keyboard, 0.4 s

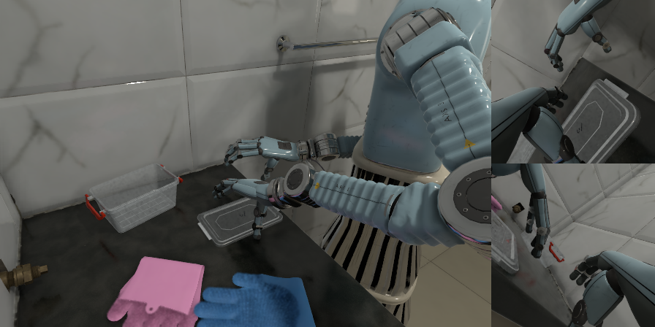R 16 476 763, -54 83 16, -84 -52 -17, 108, tips 16 23 126, 25 155 127, 7 155 127, -11 156 122, -28 156 103. L 5 494 567, -25 96 -15, 54 1 -84, 108, tips 16 -23 126, 27 -193 103, 6 -196 114, -15 -186 109, -28 -156 103. Camera 509, 1 51 86, 100 -3 0

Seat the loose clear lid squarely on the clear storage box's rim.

L> f7
